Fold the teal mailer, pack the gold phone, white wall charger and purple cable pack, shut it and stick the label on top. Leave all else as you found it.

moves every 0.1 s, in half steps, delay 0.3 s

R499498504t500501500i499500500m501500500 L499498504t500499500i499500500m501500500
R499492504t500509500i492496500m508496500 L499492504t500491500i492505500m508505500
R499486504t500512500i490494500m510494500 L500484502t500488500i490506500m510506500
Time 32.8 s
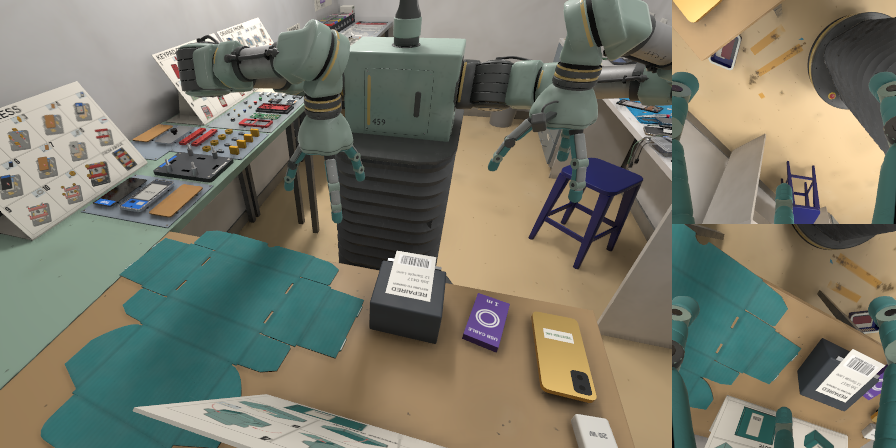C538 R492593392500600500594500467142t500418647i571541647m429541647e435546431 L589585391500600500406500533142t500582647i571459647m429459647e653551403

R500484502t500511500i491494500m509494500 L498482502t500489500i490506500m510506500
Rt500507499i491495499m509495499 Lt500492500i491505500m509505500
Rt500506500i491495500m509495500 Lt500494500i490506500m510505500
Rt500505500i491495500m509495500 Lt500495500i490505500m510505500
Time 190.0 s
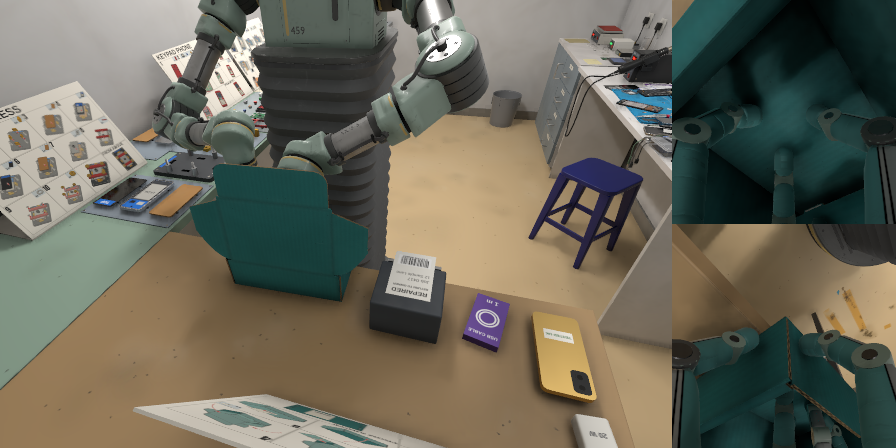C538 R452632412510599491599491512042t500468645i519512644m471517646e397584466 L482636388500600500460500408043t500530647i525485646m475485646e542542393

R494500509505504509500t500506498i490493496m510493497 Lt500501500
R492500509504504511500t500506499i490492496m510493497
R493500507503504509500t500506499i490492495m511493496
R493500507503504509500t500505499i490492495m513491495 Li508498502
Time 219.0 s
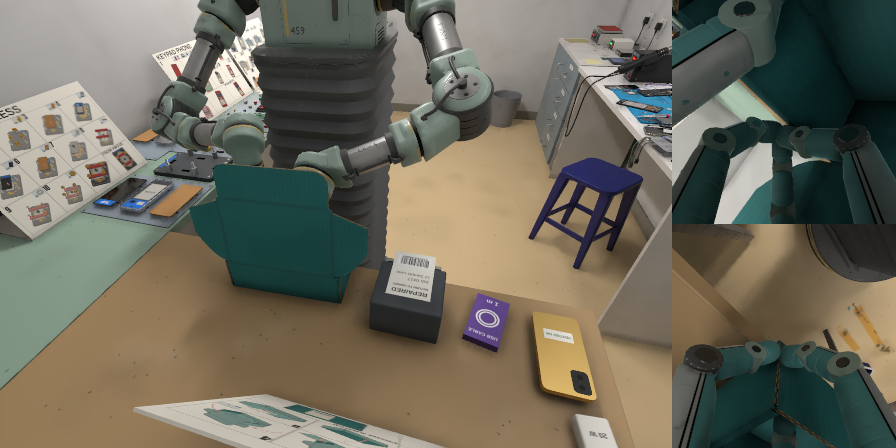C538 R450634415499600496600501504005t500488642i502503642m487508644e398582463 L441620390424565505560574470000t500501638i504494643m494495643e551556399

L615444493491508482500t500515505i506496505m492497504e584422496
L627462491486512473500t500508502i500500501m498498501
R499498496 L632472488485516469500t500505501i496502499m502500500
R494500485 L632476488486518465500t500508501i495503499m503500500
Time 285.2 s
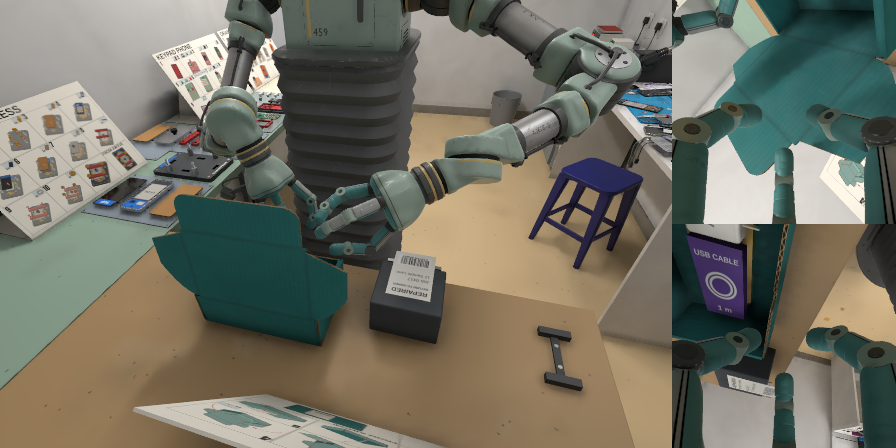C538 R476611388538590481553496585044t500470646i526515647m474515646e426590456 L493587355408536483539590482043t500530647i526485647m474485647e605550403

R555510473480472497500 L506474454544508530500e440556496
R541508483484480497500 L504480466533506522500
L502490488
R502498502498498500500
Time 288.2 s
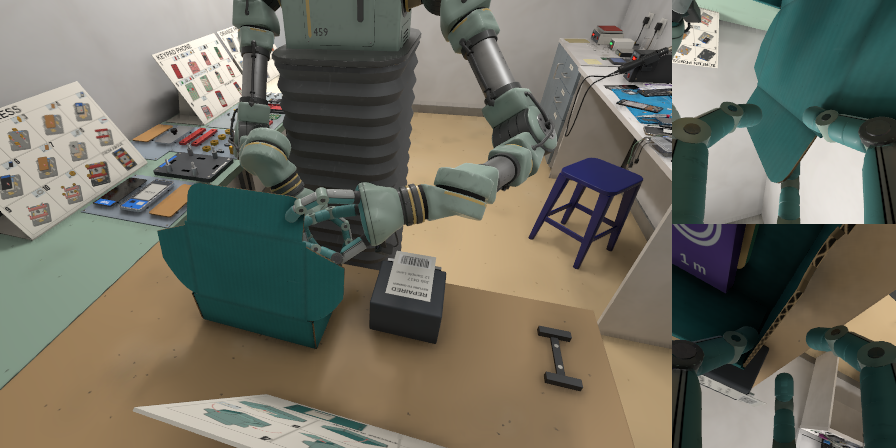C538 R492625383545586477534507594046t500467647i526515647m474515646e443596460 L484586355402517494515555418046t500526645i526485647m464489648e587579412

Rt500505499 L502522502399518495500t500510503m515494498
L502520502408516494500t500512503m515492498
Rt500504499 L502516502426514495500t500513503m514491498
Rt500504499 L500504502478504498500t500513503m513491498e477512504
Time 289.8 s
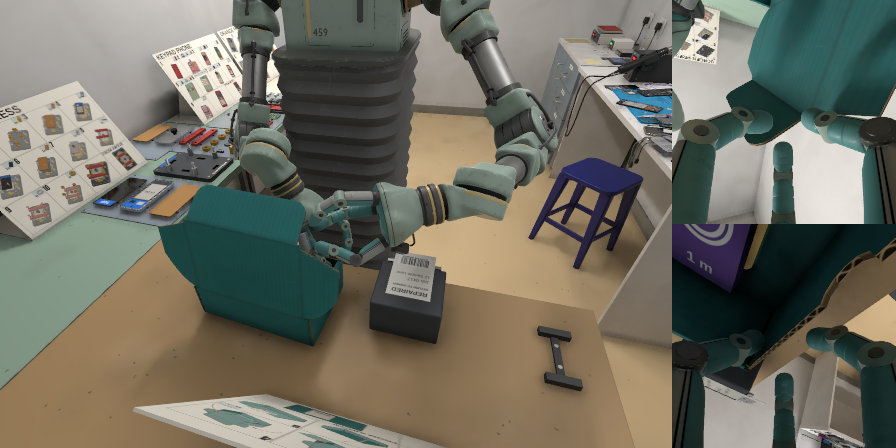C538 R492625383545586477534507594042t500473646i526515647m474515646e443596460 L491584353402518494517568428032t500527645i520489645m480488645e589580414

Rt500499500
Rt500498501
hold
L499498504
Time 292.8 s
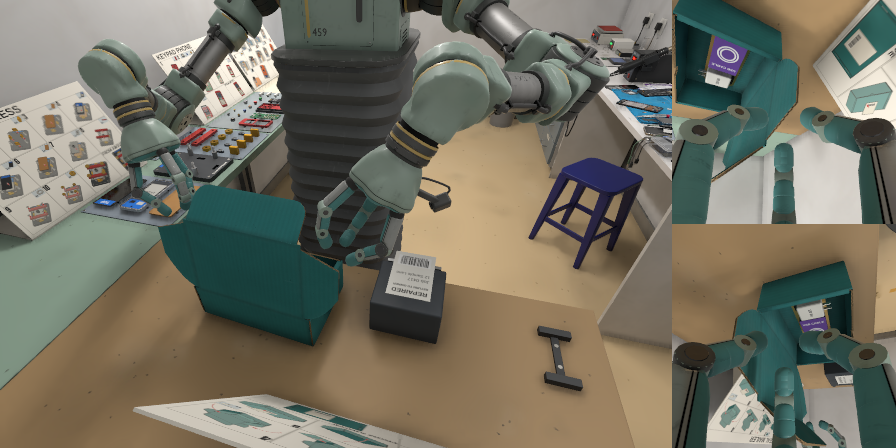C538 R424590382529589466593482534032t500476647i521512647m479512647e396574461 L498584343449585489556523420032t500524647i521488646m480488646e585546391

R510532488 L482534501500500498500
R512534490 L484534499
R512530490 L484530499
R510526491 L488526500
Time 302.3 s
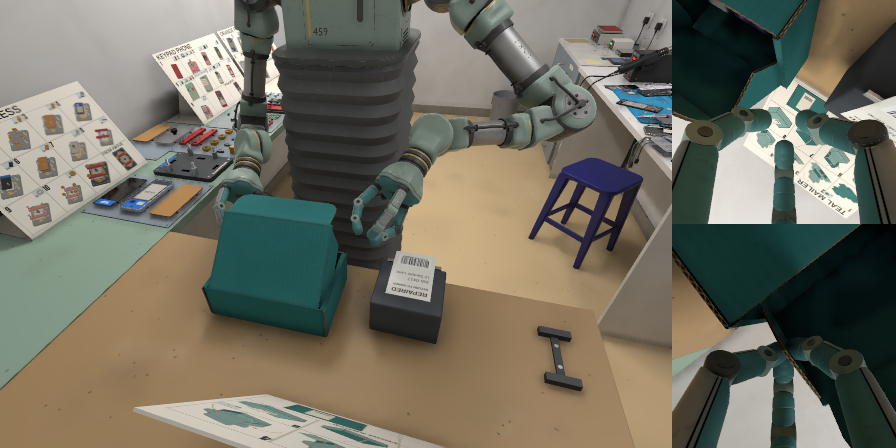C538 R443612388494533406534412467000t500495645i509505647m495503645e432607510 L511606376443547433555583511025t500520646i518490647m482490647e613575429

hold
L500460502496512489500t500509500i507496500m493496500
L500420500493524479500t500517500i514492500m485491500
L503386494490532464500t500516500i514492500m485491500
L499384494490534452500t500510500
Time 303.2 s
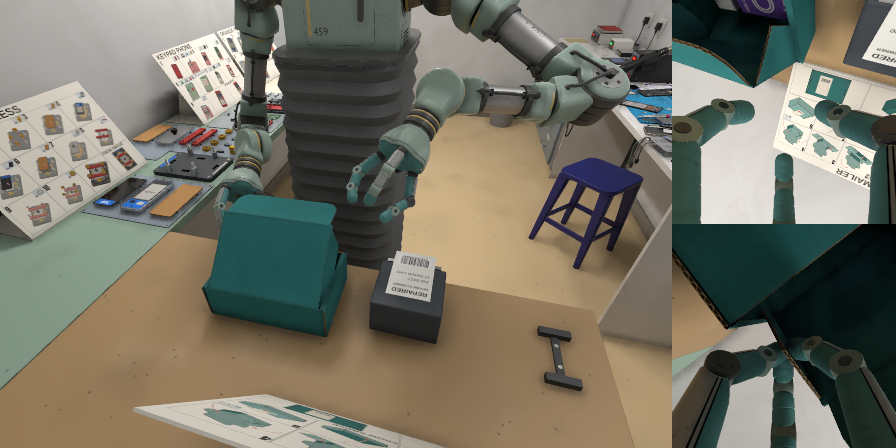C538 R443612388494533406534412467000t500495645i509505647m494502645e432607510 L510586375443558441575566492059t500538646i532481647m467481647e614560416

L432494517484566424500
L432494519488570429500
L432494519491574434500
L432496519495576436500
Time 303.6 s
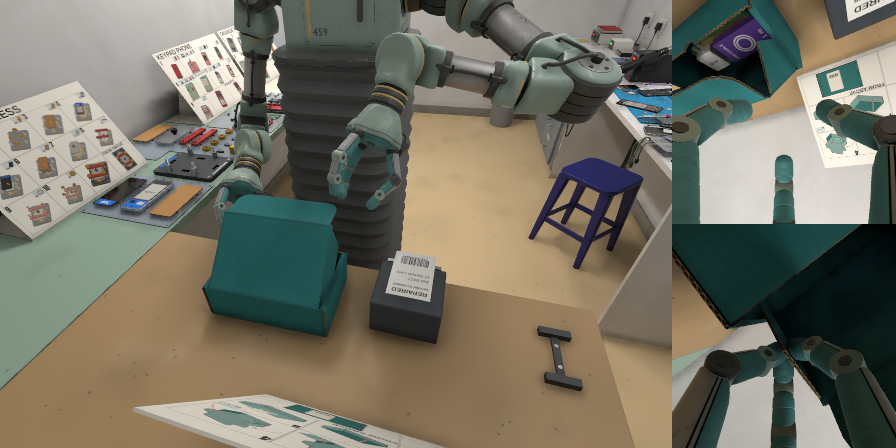C538 R443612388494533406534412467000t500495645i509505647m495503645e432607510 L501584377461577449589518458061t500539647i533481647m466481647e595550397

L432496519500580441500
L434496519503582444500e396462480
L436498518505584448500e398478491
L438504518508584453500
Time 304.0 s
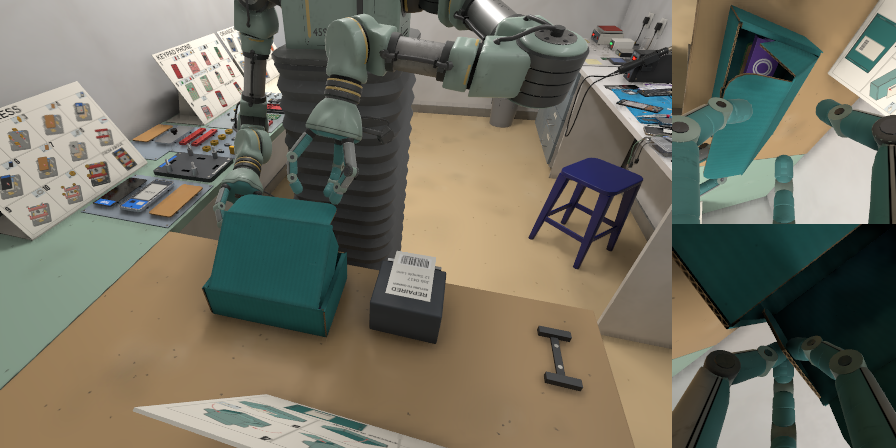C538 R443612388494533406534412467000t500495645i509505647m495503645e432607510 L488584380475588460557480421061t500538647i533481647m466480647e572539386

L449514516509578461500
L461524512509564469500
Rm532482469 L480528509507540481500
L495526505
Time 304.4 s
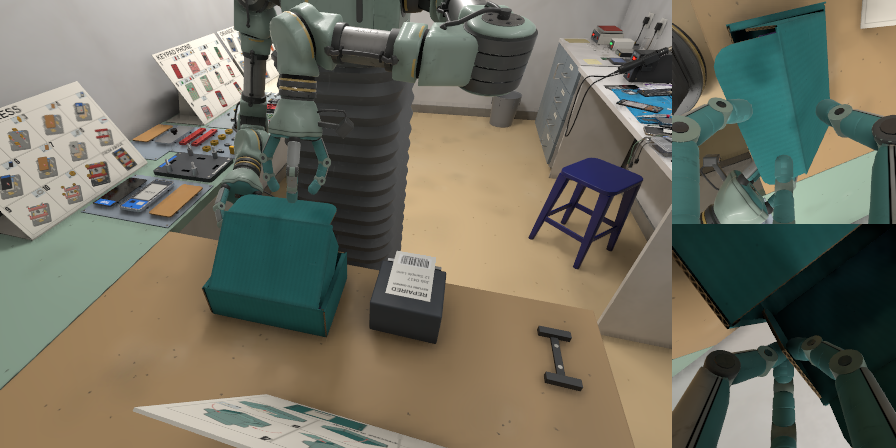C538 R443612388494533406534412467000t500495645i509505647m495503645e432607511 L476585384489596474499474403061t500538647i533481647m466480647e553533383

L503524505
L503524505
L503524505
L503520505
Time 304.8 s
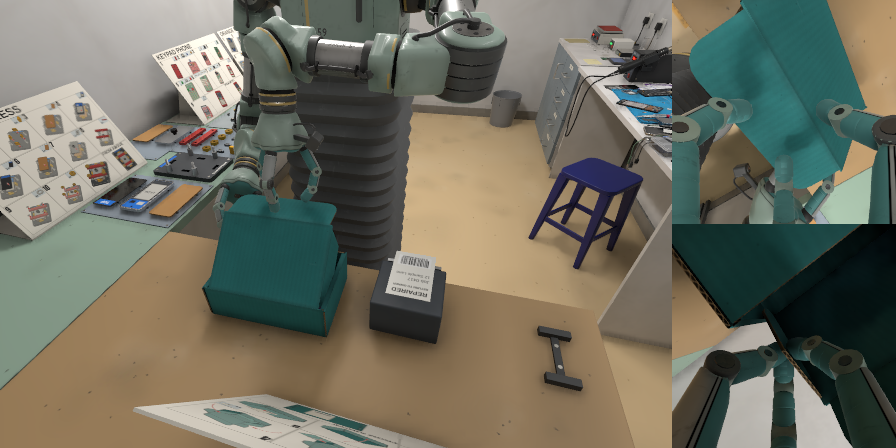C538 R443612388494533406534412467000t500495645i509505647m495503645e432607511 L472591385495598480473480406061t500538647i533481647m466480647e544536384

L502512502
L502506502
Lm501500500
hold
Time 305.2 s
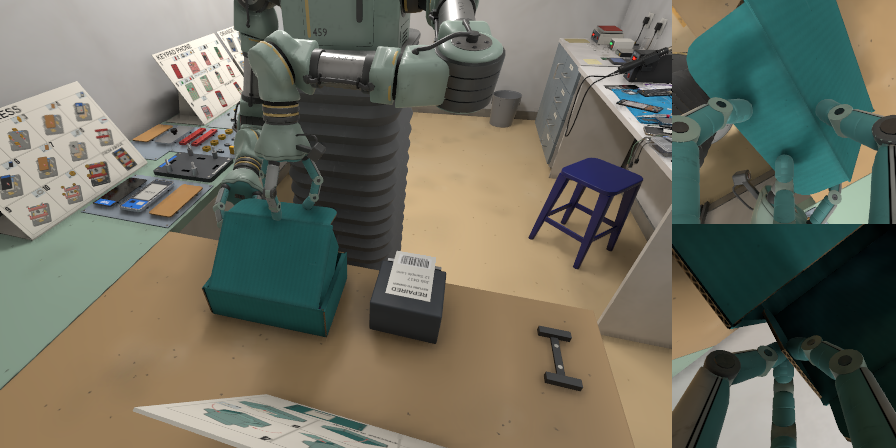C538 R443612388494533406534412467000t500495645i509505647m495503645e432607511 L472595386494598480473479406061t500538647i533481647m466481647e545539385

L502498502m501499500
Rt500523483i467481470m529484473
Rt500509493i482490486m514492488
Rt500492500i500501497m495503499
Rt500486502i508505500m488507502
Rt500487502i509506500 Li500499500
Rt500489502m492505502
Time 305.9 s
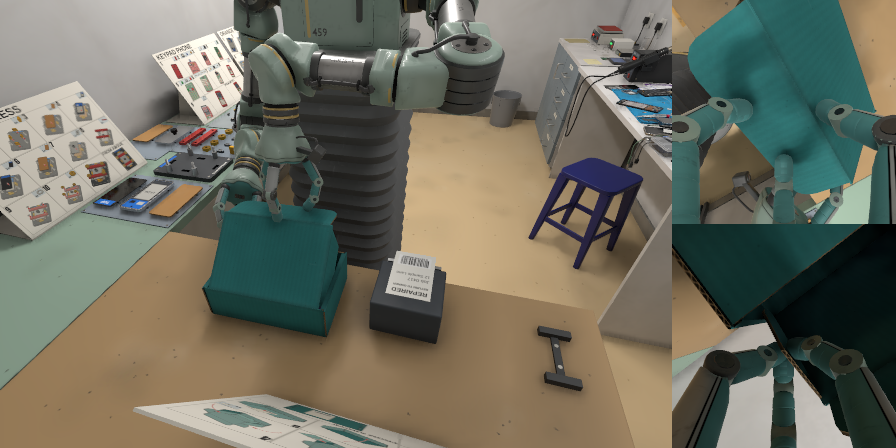C538 R443612388494533406534412467000t500494645i509505647m495503645e432607511 L472596386494598480474479406061t500538647i533481647m467481647e545540385

Rt500493501i503502501
Ri500500501
Rt500501500 Lm499500499
Rt500503500i499500500
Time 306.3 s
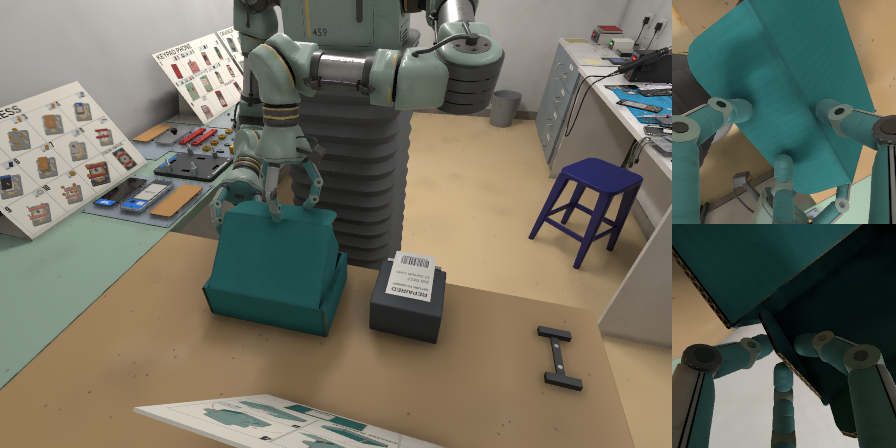C538 R443612388494533406534412467023t500480646i517510646m484509647e432607510 L472596386494598480473479406061t500538647i533481647m467480647e545540385

Lm499500500
Rt500502500 Li501500500
Lm500500501
hold
hold
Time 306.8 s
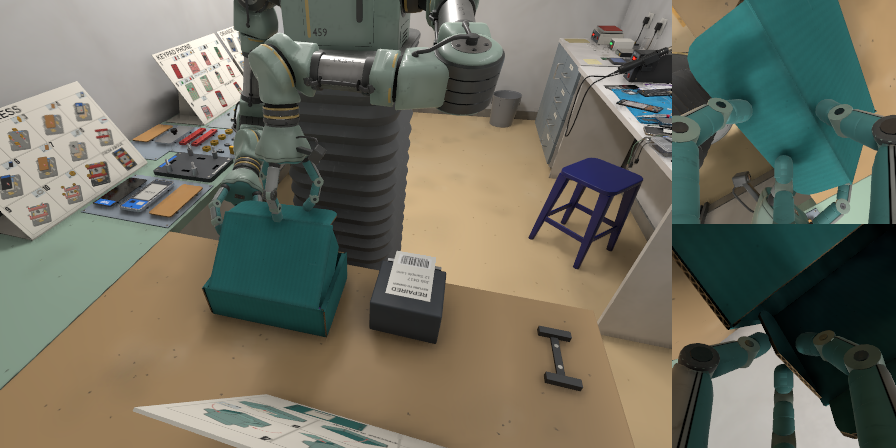C538 R443612388494533406534412467024t500479647i517510647m482510647e432607511 L472596386495598480473479406062t500538647i533481646m466480646e545540385

hold
R504496503
Rt500501499
Lm501501500
hold
R502498500
R502498502500498500500
R503494517500492502500
R505490533499486504500
R506488548501482506500
R501486555501484506500
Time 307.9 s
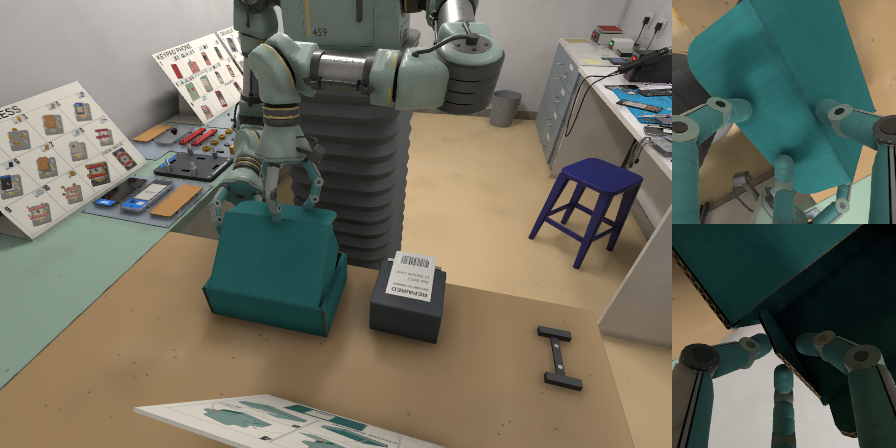C538 R443612388495533406534412467024t500480646i517510647m482510647e432607511 L472596386494598480473480406061t500538647i534481646m467481647e545540385

R486482557506490503500
R471480552510496500500t500500501
R454480541517498497500
R447482527521500495500
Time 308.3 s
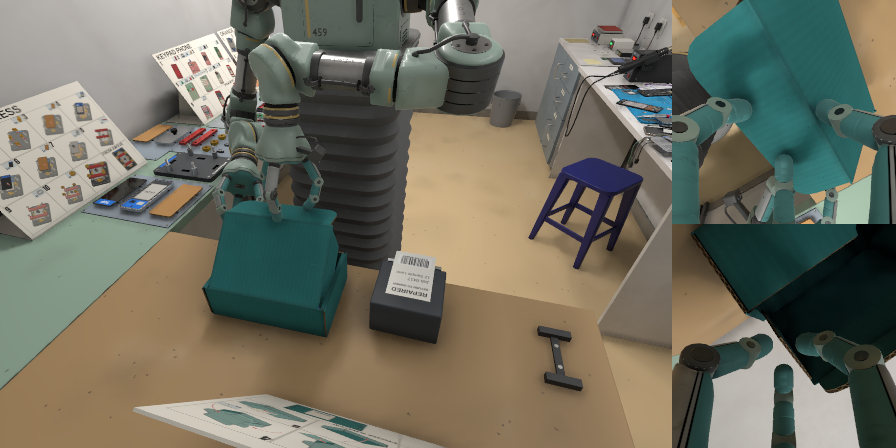C538 R444610397503534406540413470024t500480646i517510647m482510647e422604517 L472596386494598480473479406061t500538647i534481646m467481647e545540385

R459486513515500496500
Lm500500499
hold
Li499500500
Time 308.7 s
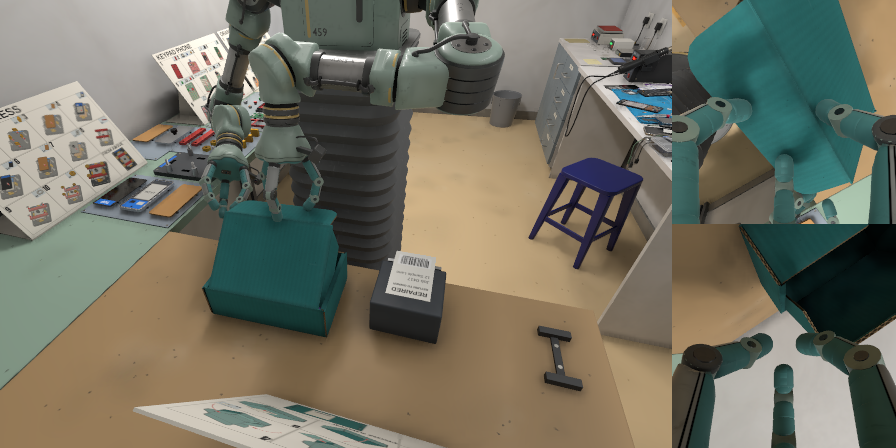C538 R435607404505544410539416461024t500480647i517510647m482510647e410598521 L472596386494598480473479406061t500538647i534481646m467481647e545540385

hold
Lm500500501
hold
L503498505 B501500500
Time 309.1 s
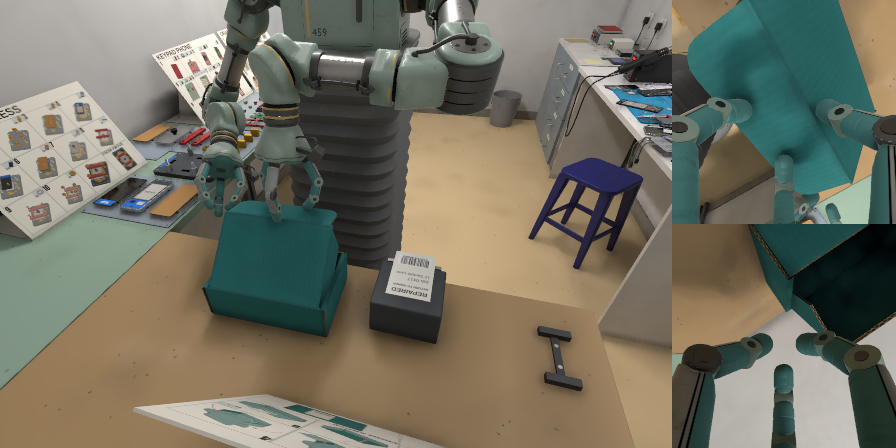C538 R434607404505545411538417460024t500480647i517510647m482510647e407596521 L472596386495598480474479406061t500538647i533481646m467481646e545540385

L504498511 B504500500
L507498517 B508500500
L509500520m499499500e500506502 B510500500
L510500522 B512500500
L511500528 B514500500
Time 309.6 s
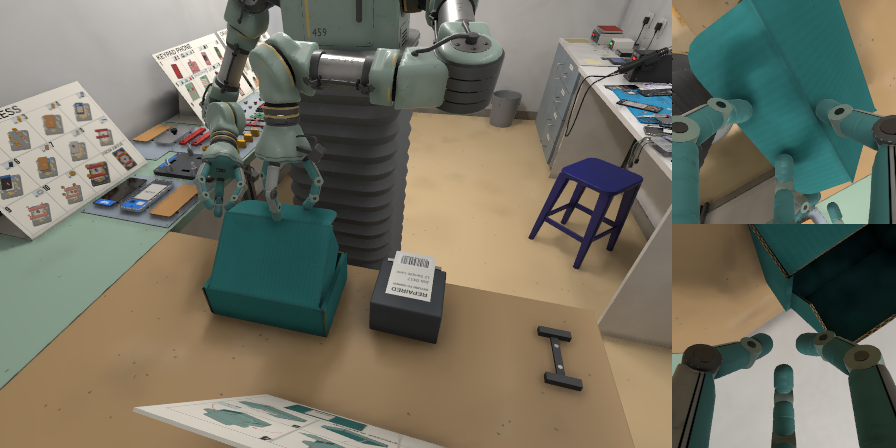C538 R434607404505545411538416461024t500480647i517510647m482510647e407596520 L472596386494598480473479406060t500538647i533481646m467482647e545540385

L513498533 B514500500
L513498533i501501500 B514500500
L513496531 B514500500
L511498528 B512500500
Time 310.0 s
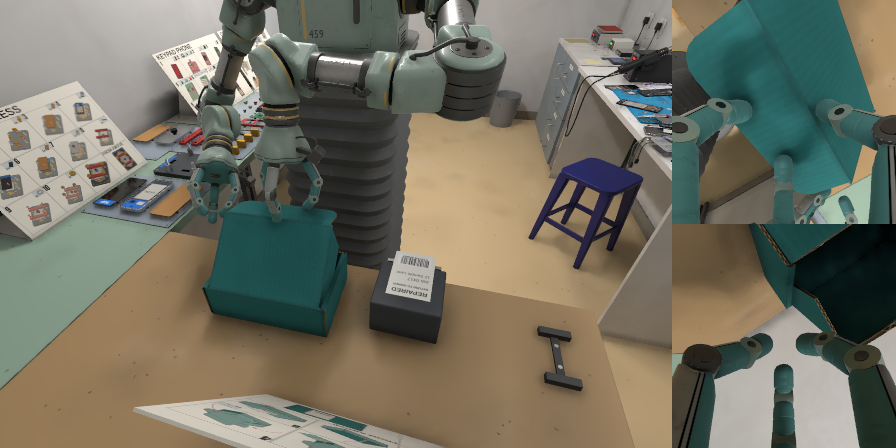C538 R432607398505545411538417460024t500480647i517510647m482510647e405596515 L472596385494598480473479406061t500538647i533480646m467480647e543540380

L508498524 B510500500
L507498519 B508500501
L506498513 B505500501
L505498507
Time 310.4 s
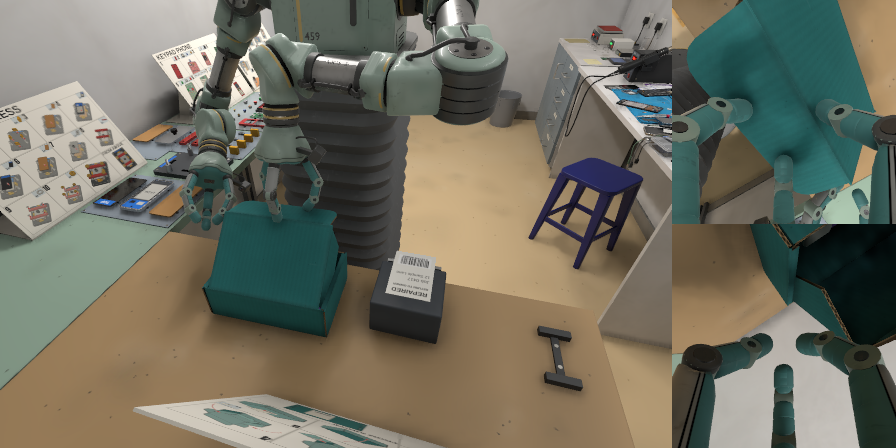C538 R430607392505545411538417460024t500480647i517510647m482510647e403596510 L472596385494598480474479406061t500538647i533481646m466480646e542539374

Li500499500
hold
hold
hold
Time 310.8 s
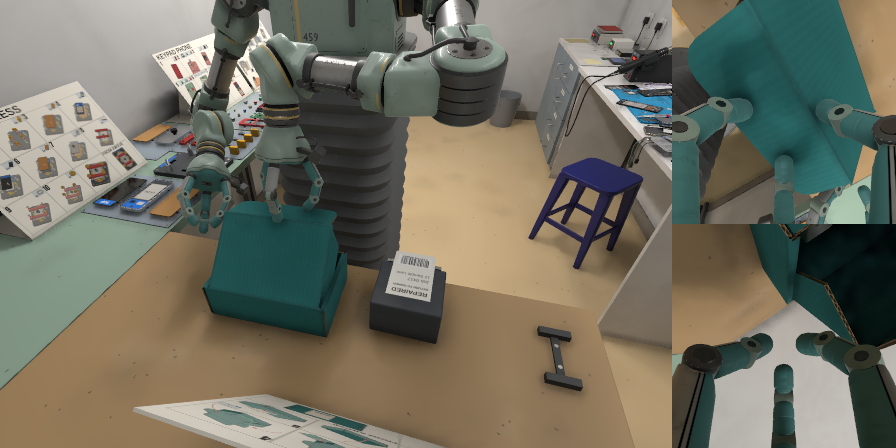C538 R430607391506545411538417460024t500480647i517510647m482510647e403596508 L472596386494598480474479406061t500538647i533481646m466481646e541539372

R502492500500498500500 L502498500
R502460500501488506500t500491500i507504500m493504500
R502424498504474513500t500483500i514508500m486509500
R507398485507460528500t500482500i516509500m484509500
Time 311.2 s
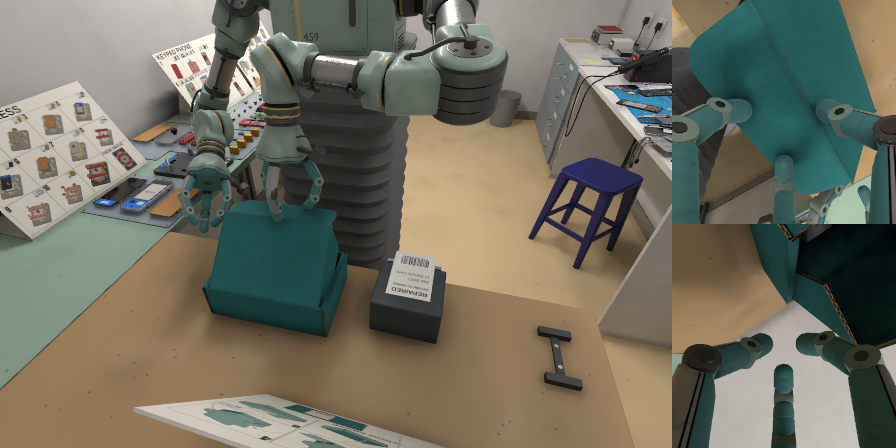C538 R430607391506545411538417461024t500480647i517510647m482510647e403596508 L473596386494598480474479406062t500538647i533480646m466481646e541539372

R513394470511450542500t500488499m489507500
R526418452514448559500 Lm501500500
R537448435517448570500
R546472423518448576500 Lm500501501
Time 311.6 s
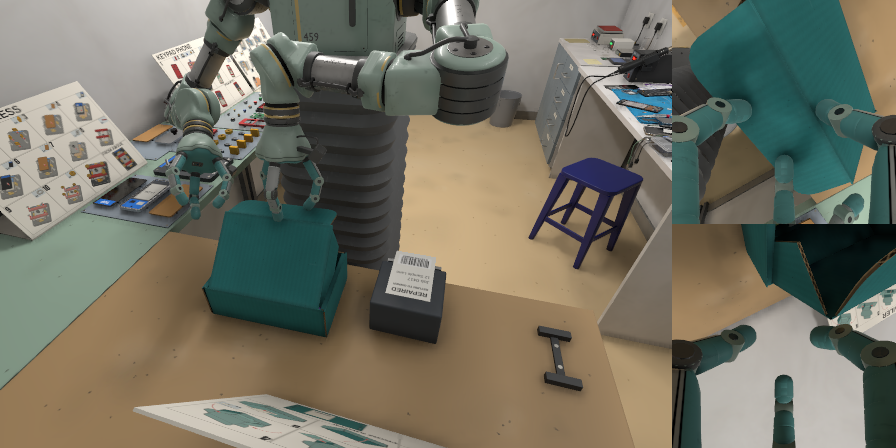C538 R431593389516549414555423467056t500463647i531518647m469518647e390588500 L473596386494598480474479406062t500538647i533480646m466481646e541539372

R549482417519446576500
R549488415520442574500e538436336
R549492417522438571500e550432348
R549492417525434567500e558428362
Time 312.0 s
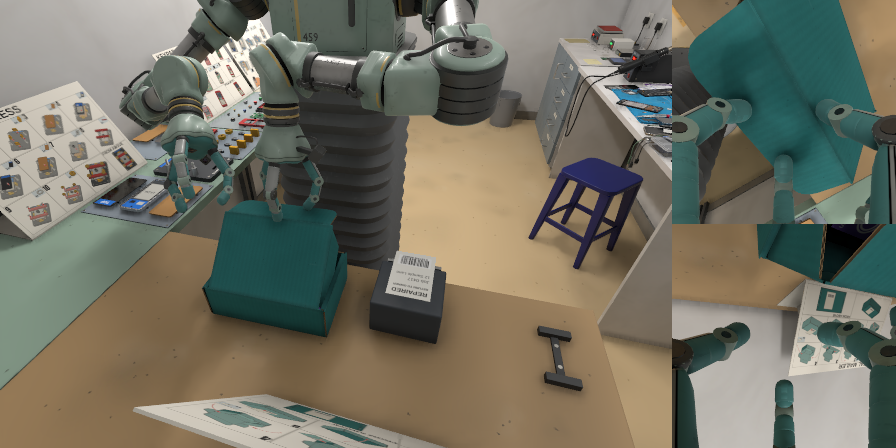C538 R437585377518566427591460486064t500460646i535520647m466520647e380574469 L472596386494598480474480406061t500538647i533480646m467480647e541538372

R546494419526430561500e568426372
R546496419527426555500e576430387 Lm501501499
R544502422528422551500e588440399
R543518428529420545500
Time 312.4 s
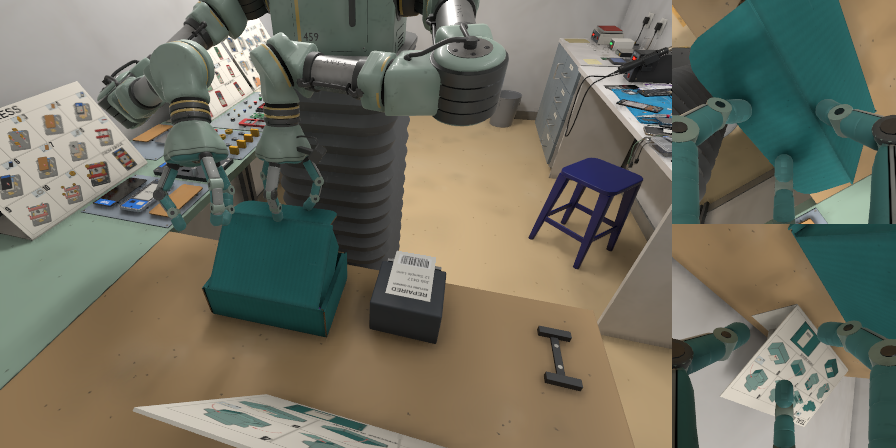C538 R446585361510582444597505525064t500460646i535520647m466520647e388561440 L473596386494598480474479406061t500538647i533480646m466481647e541538372

R537540435530420540500
R526570454525428531500
R515592474519440521500
R505602493514456513500
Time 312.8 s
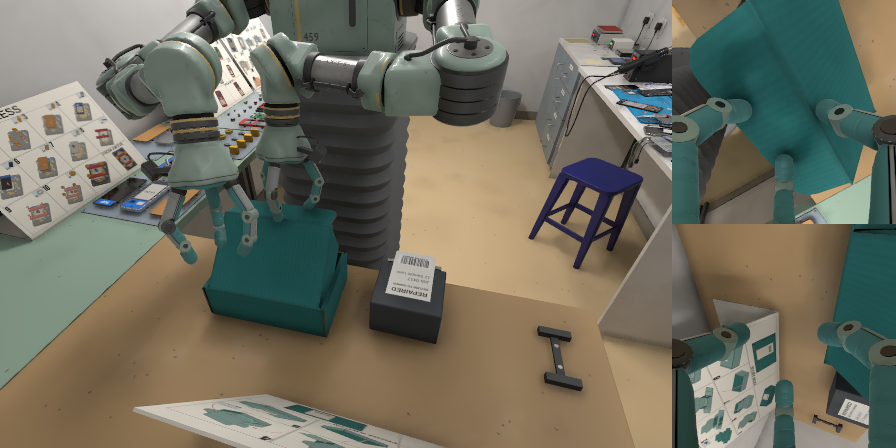C538 R453586347505593463571523566064t500460646i535520647m466520647e404549420 L473596386494598480474479406061t500538647i533480646m467481646e541538372

R500594500509468508500 Li500501501m500499500
R499574504505482505500
R501556508
R503548509
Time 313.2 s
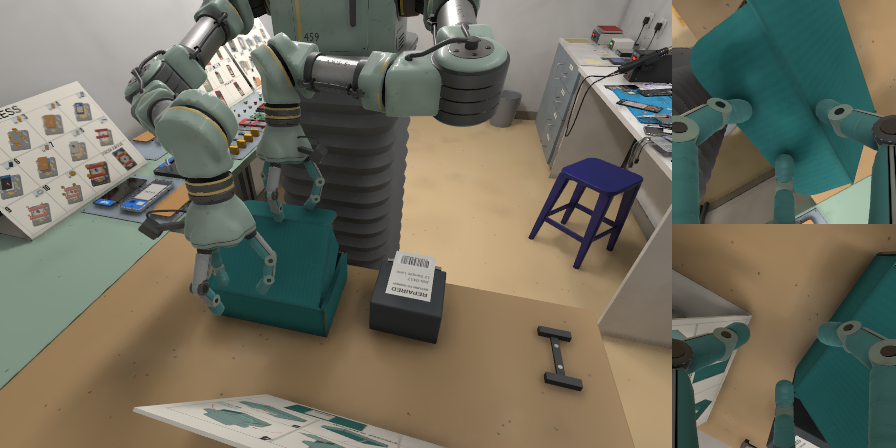C538 R457605341502598480532518593064t500460646i535520647m466520647e419551414 L473596386494598480474479406061t500538647i533480646m467482646e541538372

R501552508498500500500
R500550510
R502544513
R504528515
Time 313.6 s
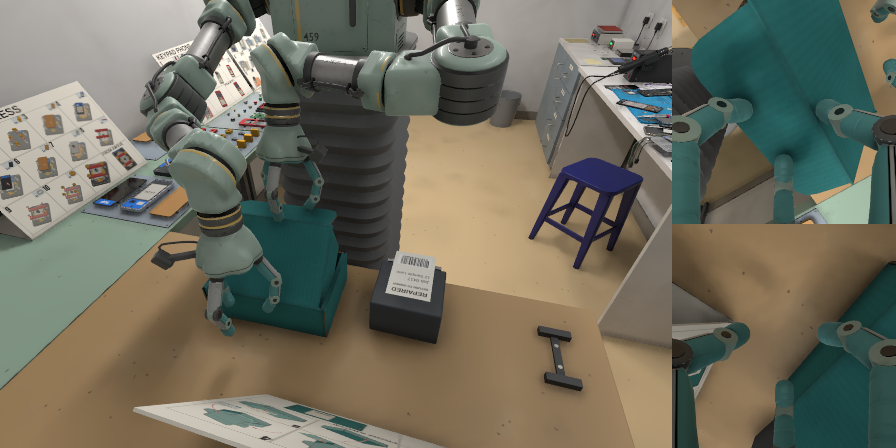C538 R457616342502598482526517595064t500460646i535520647m466520647e423556415 L473596386495598480474479406061t500538647i533481647m467481646e541538372

R503518517
R502506513
Li500500499
hold
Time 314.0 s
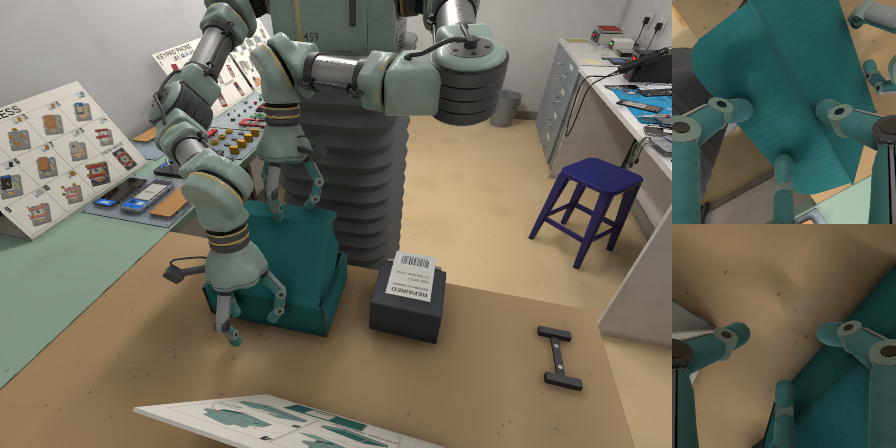C538 R458625343502598482526517595064t500460646i535520647m466520647e424561417 L473596386495598480474480406061t500538647i533481647m467481646e541538372

hold
hold
L502508502m499500500
Ri500502499 L502516500498500502500
L502522500489500502500i500500501
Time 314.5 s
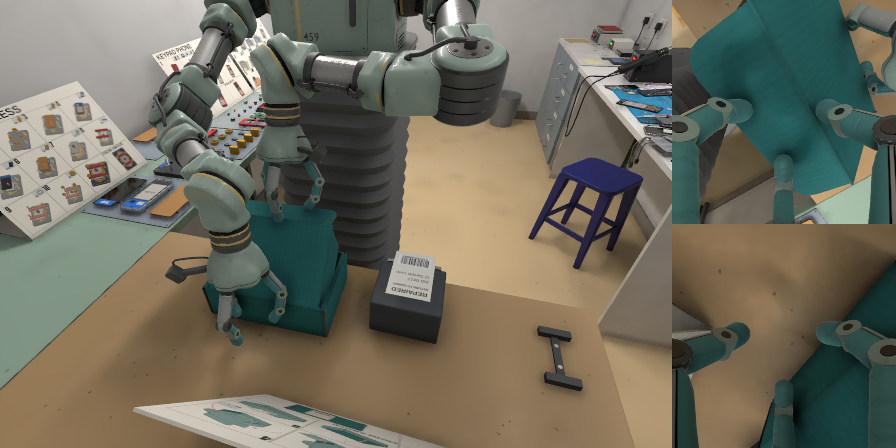C538 R458625344502598482526517595063t500460646i535519647m466520647e423562418 L473596386494598480474479406061t500538647i533481646m467481646e541538372

L502522502479500505500m499500501
L501520504470500507500
L501518506468500509500i502500501
Ri500503501 L499516504468500511500
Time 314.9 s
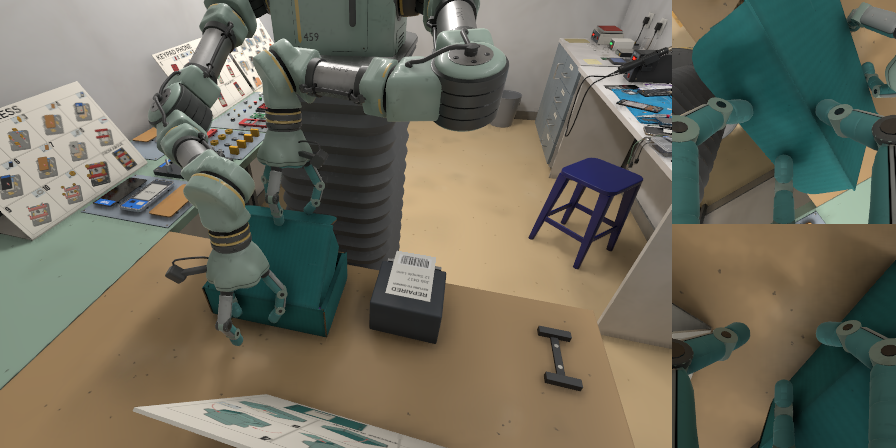C538 R458625344502598482526517595063t500460646i534519646m466520647e423562418 L473598385494597478474477406061t500538647i532481646m467481646e541541372

L500516500470500509500
Rm499501500 L498514498475500506500
Ri500503500 L499514496481500505500i502500500
L497518491491500503500
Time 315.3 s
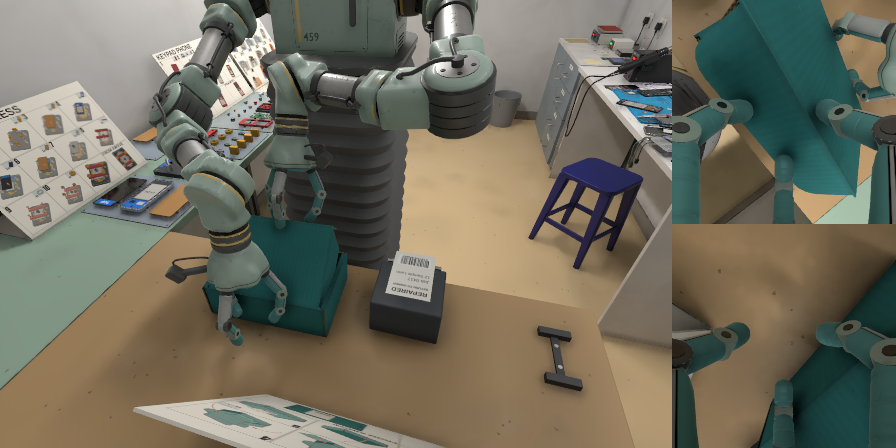C538 R458625344502598482526517595063t500460646i534519646m466519647e423562418 L473602385489591460476458412061t500539647i533481647m466480647e539544373

Ri500504500 L498522489500500500500m500501500
Rm500502500 L498528489e517534509
L499530494
Ri501504500 L502532500491500503500
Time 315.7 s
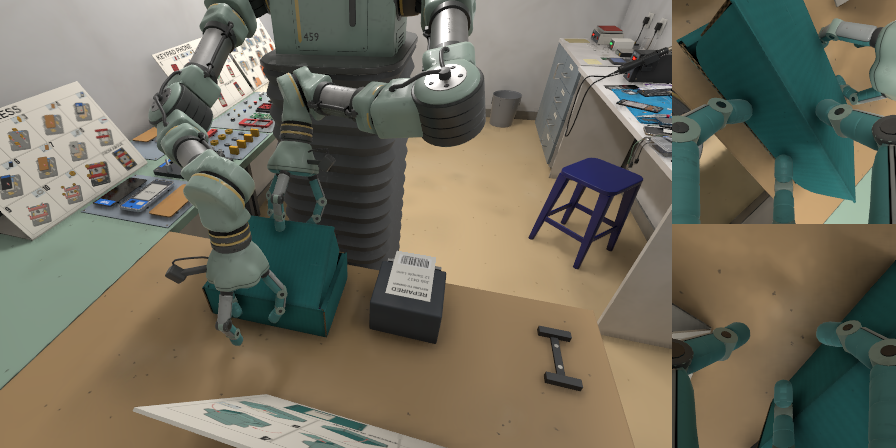C538 R458625344502598482526517595063t500460646i534519647m465519647e423562418 L473605384486585449477447418061t500538647i533480647m467480647e538547375

L501526504483500505500
L502524511483500505500
L502522511485498504500t500499500
Li500501500
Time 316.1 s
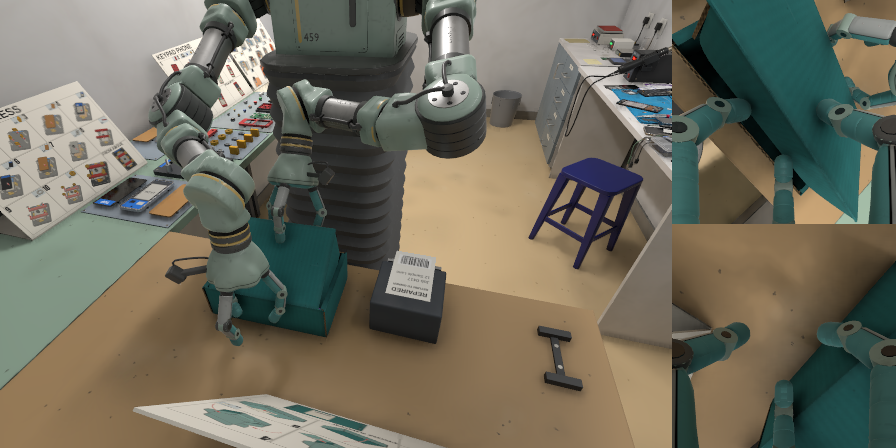C538 R458625344502598482526517595064t500460646i534520647m465520647e423562417 L472610383486585449477447418062t500539647i534480647m467480647e540553377

L502506502496500501500i500502500
L500500500t500498500
Lm500503499
hold
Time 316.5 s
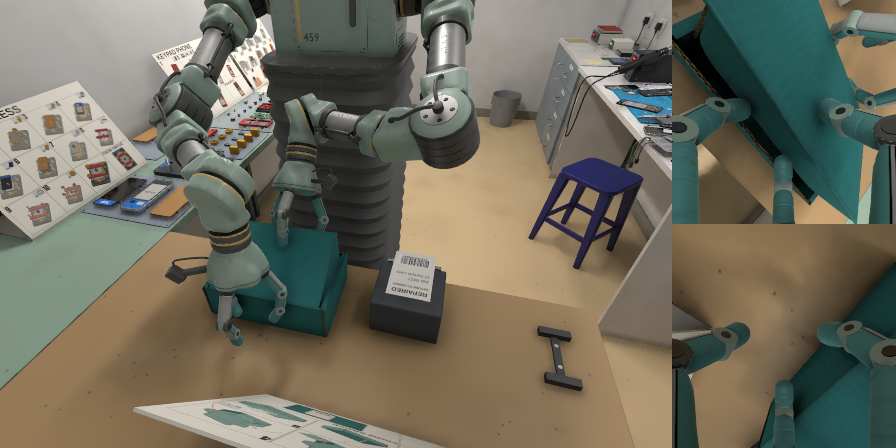C538 R458625344502598482526517595064t500460646i535520647m465520647e423562417 L473614384484579441479439424063t500540647i534480647m467480647e539558379

L501500504504500499500t500497500i499502500
L503498509511500498500
L503496509519500495500t500496499i496503499m503503499
L503494509528500493500t500493498i492505498m507505498
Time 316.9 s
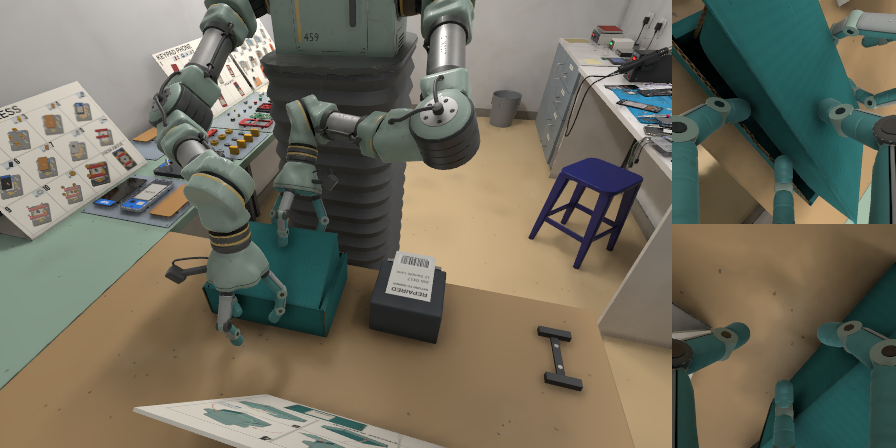C538 R458625344502598482526517595064t500460646i535520647m465520647e423562417 L473615384483579441479439424063t500540647i534480647m466480646e539559379

L503496509532500489500m507504499
L503496509532500489500i495504499
Ri500501500m500499500 L502502511530500491500
L502506511525500494500t500493499i498502500m502502500
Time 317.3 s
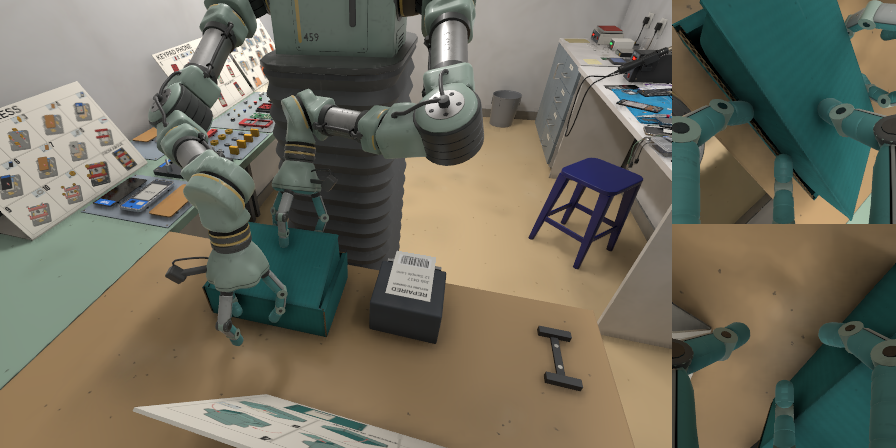C538 R458625344502598482526517595065t500460646i535521647m466521647e423562417 L473614386486587452476450416058t500540646i530482646m470482645e540556378

Ri500498500 L502510511521500495500t500495499i501500500m499500500
L502512511t500501501i507496502m493497502
L501516508t500503501
Ri499499500 L501520508498500502500t500503501i505497501m495497501
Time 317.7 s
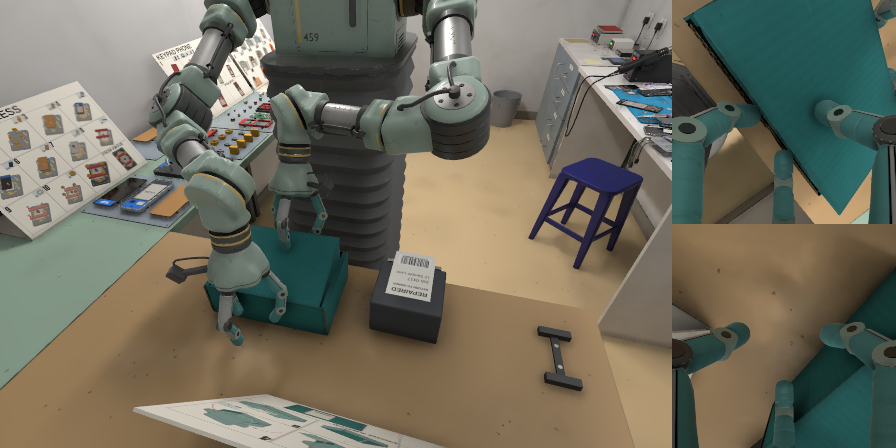C538 R458626344502598482526517595065t500460646i535523646m465520647e423562418 L474615387491595469474468409049t500536646i526484645m474484645e541553376

L501522506493500503500
L501526504491500503500
L502524502492500501500
L502520502
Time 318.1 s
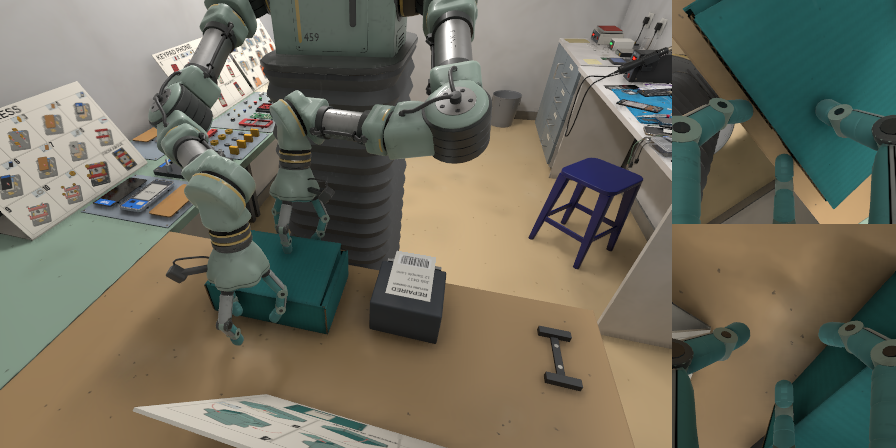C538 R458625344502598481526517595064t500460646i535521647m465520647e423562418 L474619388491595471474470408060t500539646i533481647m467481647e542555377

L500512502
hold
L500502502500500500500
hold
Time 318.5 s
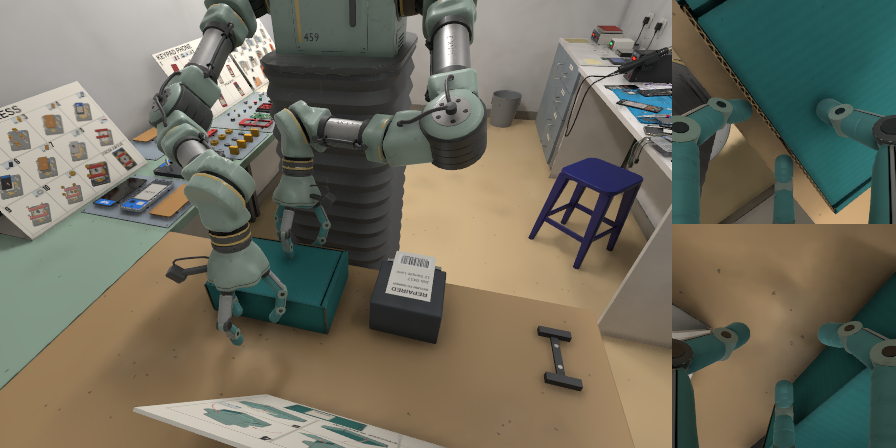C538 R458625344502598481526517595064t500460646i534521647m465520647e423562418 L474623389491594467474466410061t500539647i533481647m467481647e542559379

hold
R495484493 L500486502
R492466486 L504468501t500499501
R488440488 L515442496t500499500
R486420500500502500500 L534428492498500502500e532454477
